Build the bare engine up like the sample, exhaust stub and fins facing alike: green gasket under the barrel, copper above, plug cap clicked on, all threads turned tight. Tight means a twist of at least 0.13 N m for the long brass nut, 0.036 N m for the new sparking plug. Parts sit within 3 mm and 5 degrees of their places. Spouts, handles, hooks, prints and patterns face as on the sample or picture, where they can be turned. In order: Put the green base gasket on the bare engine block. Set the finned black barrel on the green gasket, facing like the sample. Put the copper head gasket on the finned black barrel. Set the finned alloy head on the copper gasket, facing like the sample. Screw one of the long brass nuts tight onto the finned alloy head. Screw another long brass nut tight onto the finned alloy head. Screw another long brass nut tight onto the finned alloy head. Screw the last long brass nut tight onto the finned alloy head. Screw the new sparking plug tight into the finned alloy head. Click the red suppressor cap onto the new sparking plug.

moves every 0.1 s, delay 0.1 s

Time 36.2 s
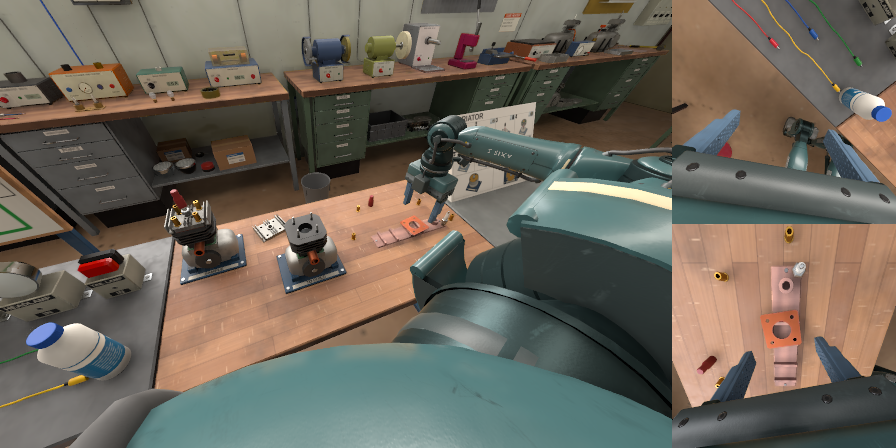C545 R559602368500600500554501416078e606541310 L366557238500600500563499578110e381522167 E460545

hold
hold
R500500499
hold
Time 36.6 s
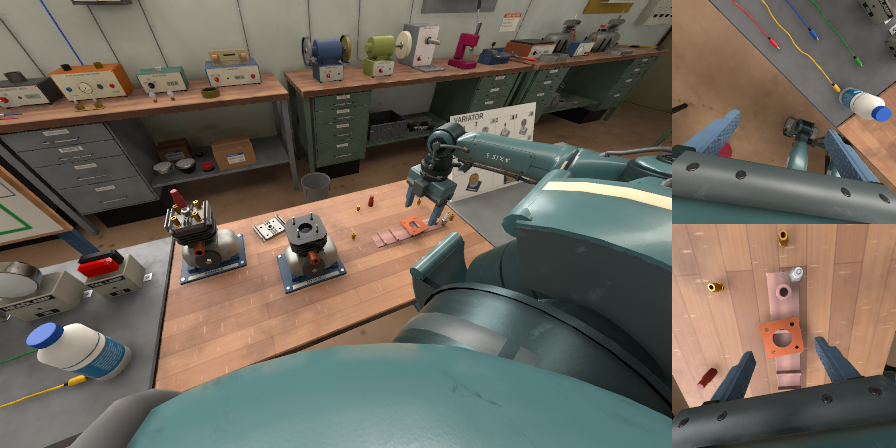C545 R559605368500600500550500414078e606541310 L366557238500600500563499578110e381522167 E460545

R500503500
R500507500
R500515500
R499522500500500501500
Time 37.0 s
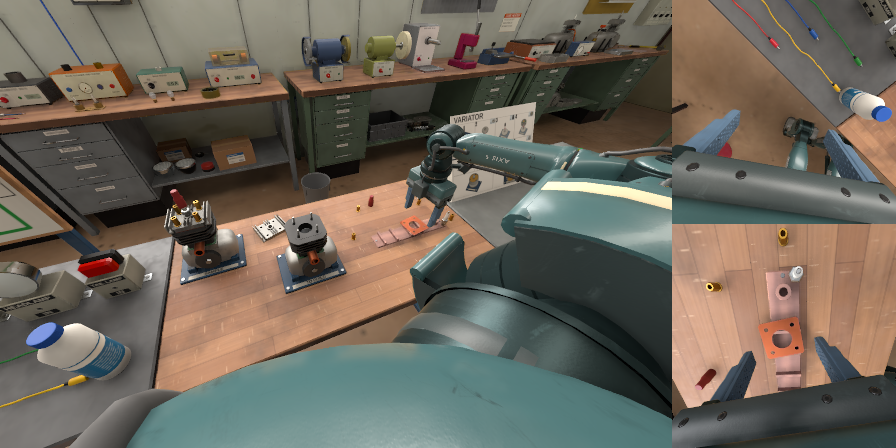C545 R559607368500600500550500414078e606541310 L366557238500600500563499578110e381522167 E460545

R499523500
R500518500
R500511500
hold
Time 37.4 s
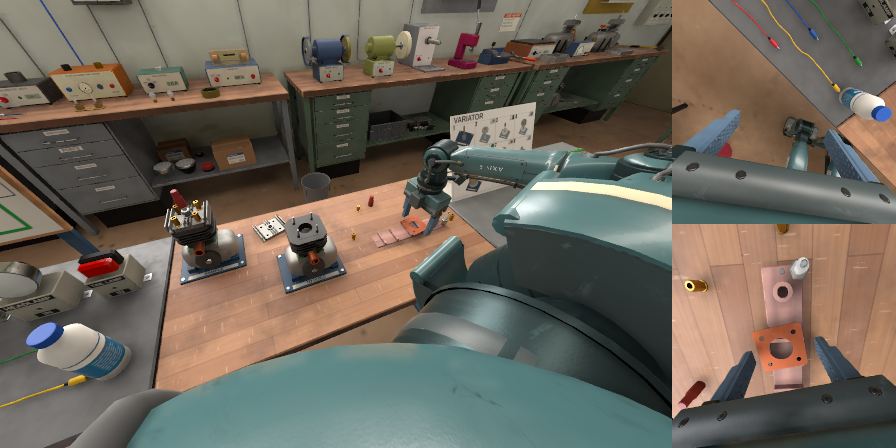C545 R559615368500600500550500414078e605540312 L366557238500600500563499578110e381522167 E460545

hold
hold
R500500500
R499501501500501500497
hold
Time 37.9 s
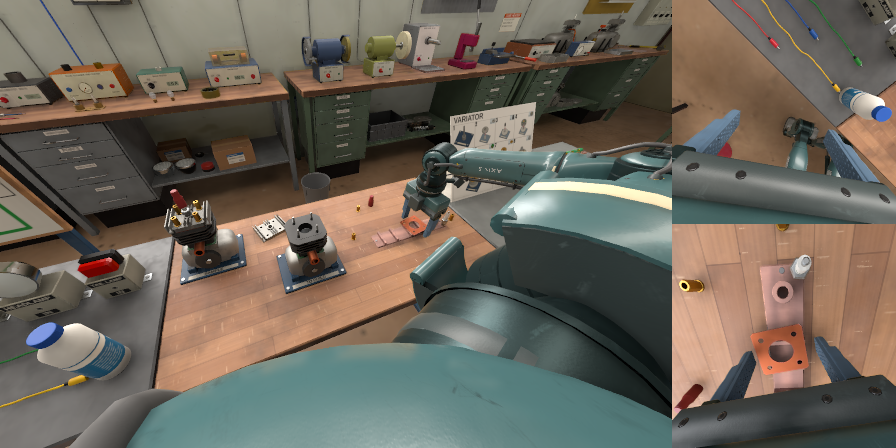C545 R559616368500600500550501414078e605540312 L366557238500600500563499578110e381522167 E460545

hold
R500500500500500500497
hold
R500500500500500500497
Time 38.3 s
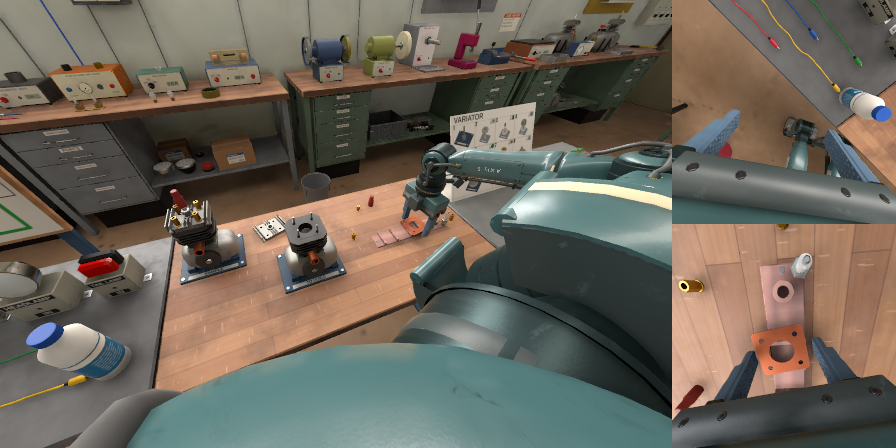C545 R559617368500600500550501413072e605540313 L366557238500600500563499578110e381522167 E460545

hold
R500500500500500500497
hold
R500500500500500500497
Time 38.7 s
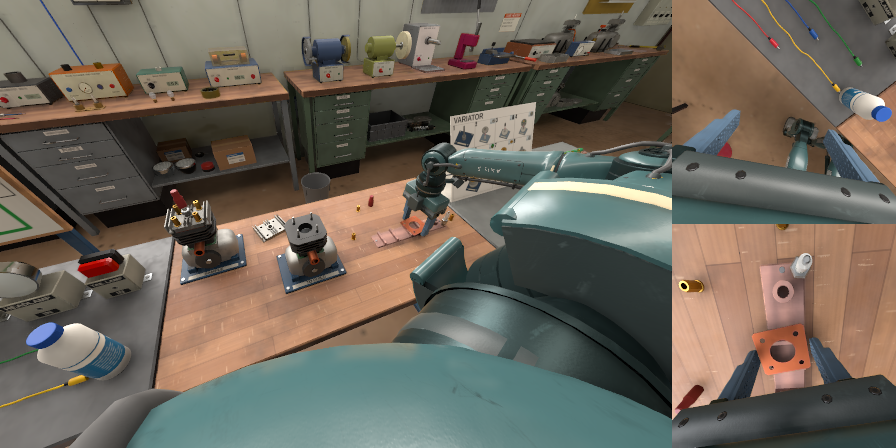C545 R559617368500600500550501413066e605540313 L366557238500600500563499578110e381522167 E460545

hold
R500500500500500500497
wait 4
R497494499500500500496
R493488496500500500509
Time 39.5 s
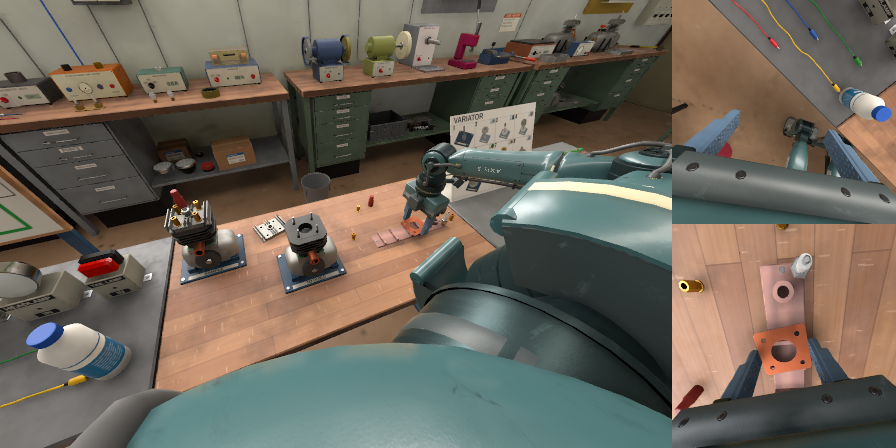C545 R559617368500600500550500413061e605540313 L366557238500600500563499578110e381522167 E460545

R481481491500501500500
R468477486500503500500
R458473482500503499500
R455471480499503499500
